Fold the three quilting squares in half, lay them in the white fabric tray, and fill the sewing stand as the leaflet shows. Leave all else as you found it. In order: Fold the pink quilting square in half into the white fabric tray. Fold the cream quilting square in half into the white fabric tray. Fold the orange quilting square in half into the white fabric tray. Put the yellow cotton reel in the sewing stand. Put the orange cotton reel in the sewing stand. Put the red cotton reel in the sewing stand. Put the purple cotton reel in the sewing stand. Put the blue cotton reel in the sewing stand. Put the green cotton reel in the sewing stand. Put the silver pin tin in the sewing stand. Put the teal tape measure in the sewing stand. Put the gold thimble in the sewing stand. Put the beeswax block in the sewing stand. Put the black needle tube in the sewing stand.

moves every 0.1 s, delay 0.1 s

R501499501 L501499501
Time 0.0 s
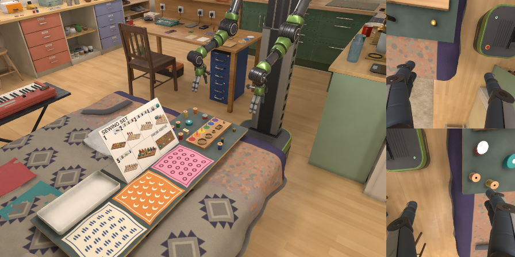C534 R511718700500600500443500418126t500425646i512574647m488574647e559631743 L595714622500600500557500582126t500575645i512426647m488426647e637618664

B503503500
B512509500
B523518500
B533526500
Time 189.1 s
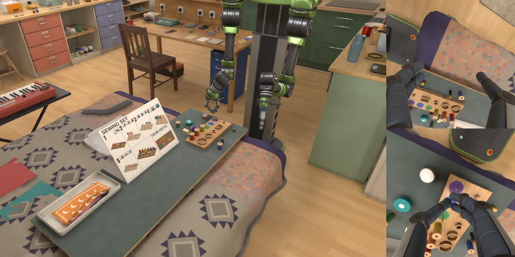C534 R529737648504600499599496487000t500493646i512506647m488507647e560706728 L593717583499600499475499403100t500559646i512442646m488442646e642704660

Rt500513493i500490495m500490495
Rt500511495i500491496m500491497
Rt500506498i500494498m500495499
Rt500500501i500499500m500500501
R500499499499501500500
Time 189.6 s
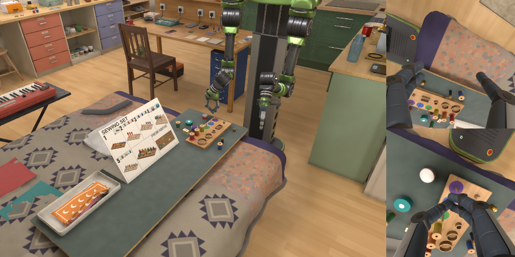C534 R529737648504600499599496487000t500497645i512504646m488504646e560706728 L593717583499600499475499403100t500559646i512442646m488442646e642704660

R500500497497503500500
R499500495496505500500
R499500492494507500500
R498500490492509499500
R498500487490511499500
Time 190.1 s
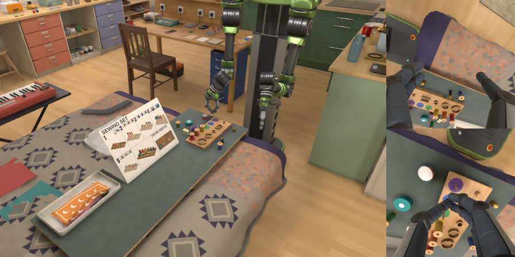C534 R529737646504600495598495483000t500496645i512504646m488505646e560706727 L593717583499600499475499403100t500559646i512442646m488442646e642704660

R496500484488514498500
R495499481486516498500
R494498479484519497500
R492496477482521497500
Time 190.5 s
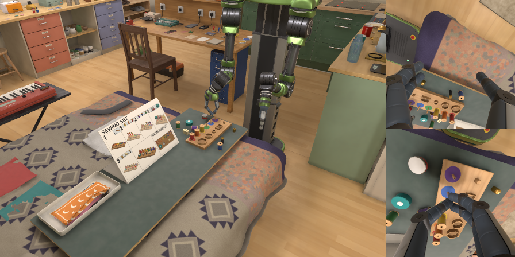C534 R528738641504598482595491470000t500496645i512504646m488505646e560706727 L593717583499600499475499403100t500559646i512442646m488442646e642704660

R490495475481524497500
R487494474480526496500
R485492474479528495500
R481491475478530495500
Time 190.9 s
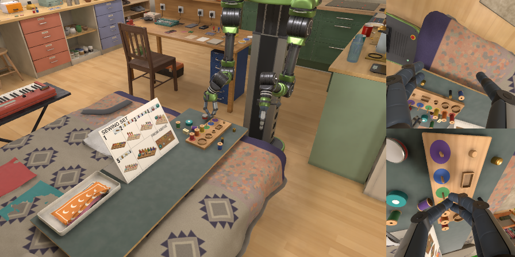C534 R525736632500593462584479450000t500496645i512504646m488505646e559705725 L593717583499600499475499403100t500559646i512442646m488442646e642704660

R479489476477532495500
R476488477476534494500
R473487479475536493500
R470486482475538492500
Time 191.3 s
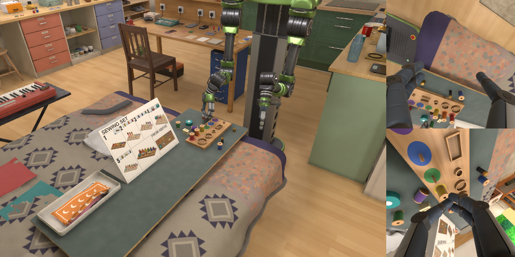C534 R518733623488581442561460432000t500496645i512504646m488505646e558705724 L593717583499600499475499403100t500559646i512442646m488442646e642704660

R467486486475540491500
R465486490475542491500
R463487495475543490500
R463489500475545489500
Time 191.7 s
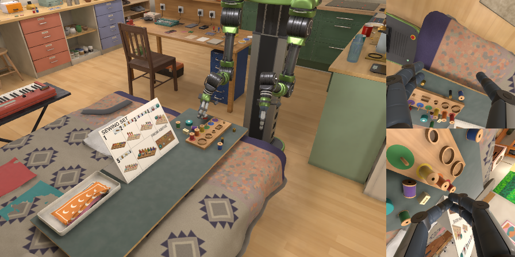C534 R507728618466565431525436427000t500496645i512504646m488505646e557705722 L593717583499600499475499403100t500559646i512442646m488442646e642704660

R463490505475546488500
R464492510476546487500
R466495514477547486500
R469498518478547485500
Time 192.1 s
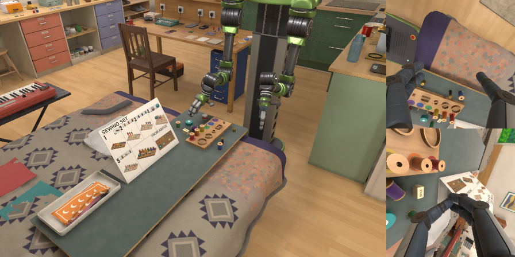C534 R494725618440552439482417447000t500496645i512504646m488505646e555705720 L593717583499600499475499403100t500559646i512442646m488442646e642704660

R473501521478547485500
R477503522478547484500
R483504520478546483500
R488505518478545482500
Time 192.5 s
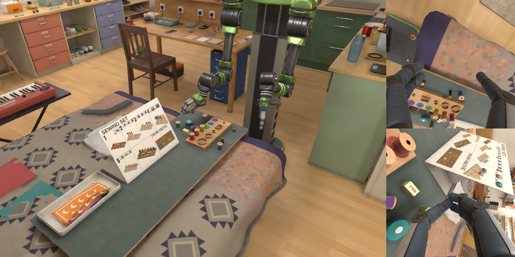C534 R484725625422551463450415487000t500496645i512504646m488505646e554704719 L593717583499600499475499403100t500559646i512442646m488442646e642704660

R494507516478544481500
R499508515478543480500
R503509513479542479500
R507509510480540478500
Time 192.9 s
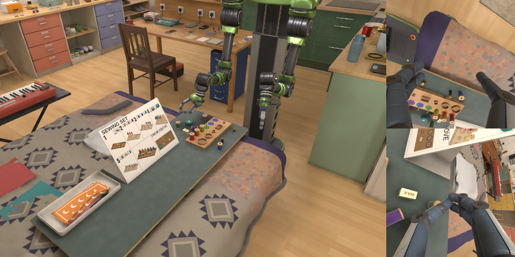C534 R481727631422562489439429536000t500496645i512504646m488505646e552704717 L593717583499600499475499403100t500559646i512442646m488442646e642704660

R511510507482539478500
R514509505483537478500
R516509502484535478500
R517507500485532478500
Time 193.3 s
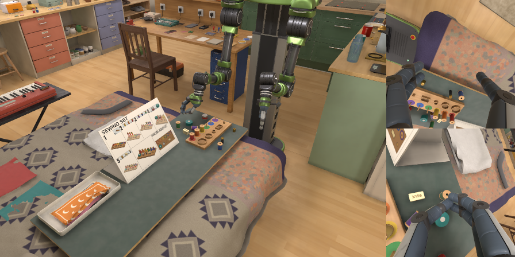C534 R484731634439579506450455574000t500496645i512504646m488505646e550703716 L593717583499600499475499403100t500559646i512442646m488442646e642704660

R518506498486530478500
R518504496488528479500
R518502494489526480500
R517501493490524481500
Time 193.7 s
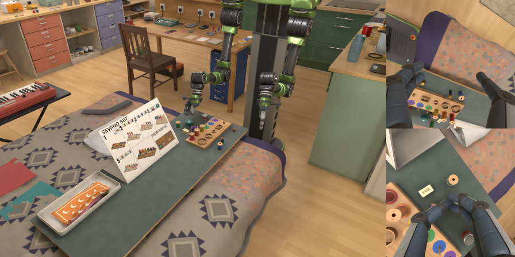C534 R490734633462592510472479593000t500496645i512504646m488505646e549703716 L593717583499600499475499403100t500559646i512442646m488442646e642704660

R516499493491521483500
R514498493492518484500
R512497493493516486500
R511497493494514488500
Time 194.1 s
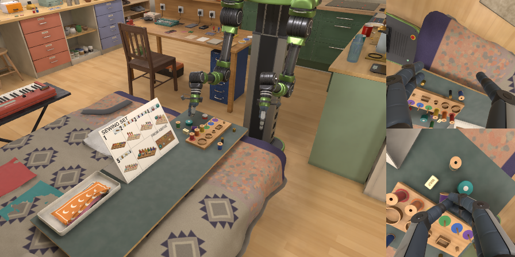C534 R496734631484598506493492599000t500496645i512504646m488505646e548703715 L593717583499600499475499403100t500559646i512442646m488442646e642704660

R509498495495511490500
R508498496496508492500
R505498497497506494500
hold
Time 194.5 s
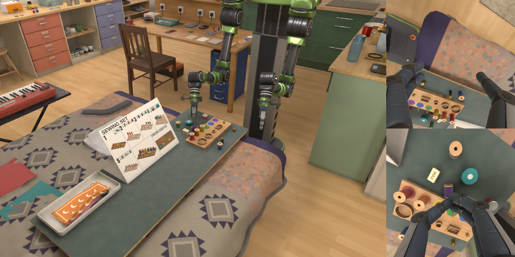C534 R499734628497600502506499600000t500496645i512504646m488505646e547702715 L593717583499600499475499403100t500559646i512442646m488442646e642704660

hold
R501499500
hold
R501499501
hold
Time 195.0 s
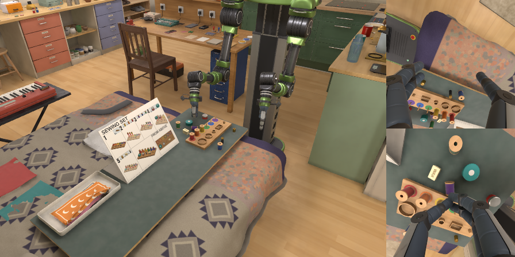C534 R500733628500600500510500600000t500496645i512504646m488505646e547702714 L593717583499600499475499403100t500559646i512442646m488442646e642704660

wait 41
R501501501t500500499i500499500m500500499
R501503500t500492501i500508501m500508501
R501506500500501500500t500481501i500514500m500514500
R500507500t500477501i500519500m500520501
R500510501i500518500m500517500
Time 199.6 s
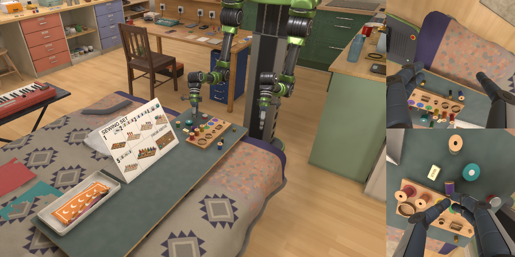C534 R500734628500600500510500600005t500488646i512510647m488511647e548702715 L593717583499600499475499403100t500559646i512442646m488442646e642704660

R500512501500501500500
R500515501501502500500
R500517500
R501519500501502500500m500501500
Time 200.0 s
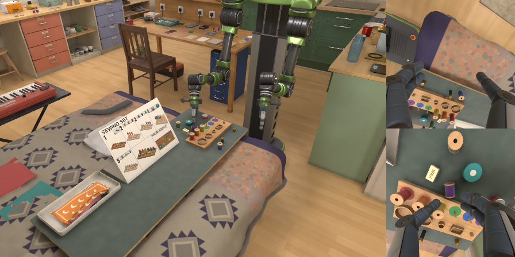C534 R500738628500600501511499599038t500472646i512527647m488527647e548703715 L593717583499600499475499403100t500559646i512442646m488442646e642704660

R501519500
R501519500501502500500
R500519500
R500519500500502500500
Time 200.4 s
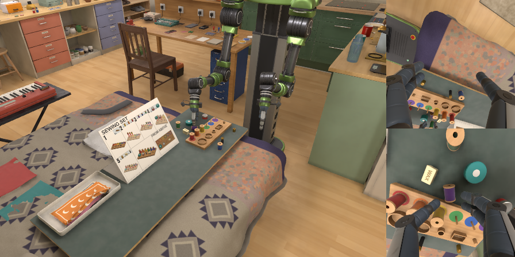C534 R500744628500600502513498599039t500471646i512528647m488527647e548703716 L593717583499600499475499403100t500559646i512442646m488442646e642704660

R500519500500502500500
R501518501
R501516501501502500500
R501514501
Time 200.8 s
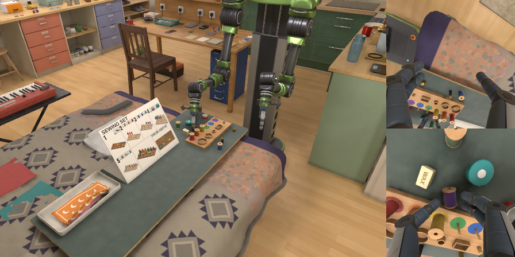C534 R500751627500600502515498599039t500471646i512528647m488527647e549703716 L593717583499600499475499403100t500559646i512442646m488442646e642704660

R500511500
R500508500
R500506500
hold
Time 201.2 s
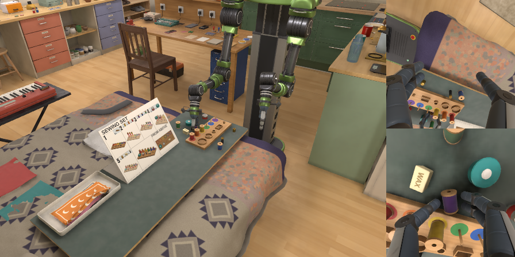C534 R500755627501600503516497599039t500471646i512528647m488527647e549703716 L593717583499600499475499403100t500559646i512442646m488442646e642704660

hold
hold
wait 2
Rt500506500i500495500m500495500
hold
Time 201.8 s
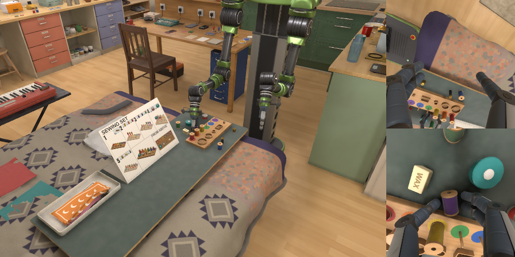C534 R500756627500600503516497599039t500471646i512528647m488527647e549703716 L593717583499600499475499403100t500559646i512442646m488442646e642704660

Rt500506500i500495500m500495500
Rt500505500i500495500m500495500
Rt500508498i500495499m500495499
Rt500515494i500489496m500488496
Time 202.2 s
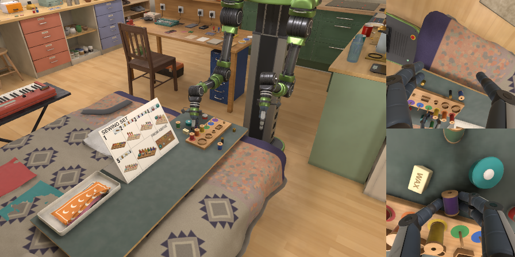C534 R500756627500600503516497599028t500478646i512523647m488523647e549703716 L593717583499600499475499403100t500559646i512442646m488442646e642704660

Rt500519492i500486495m500485495
Rt500514494i500488496m500487496
Rt500513495
hold
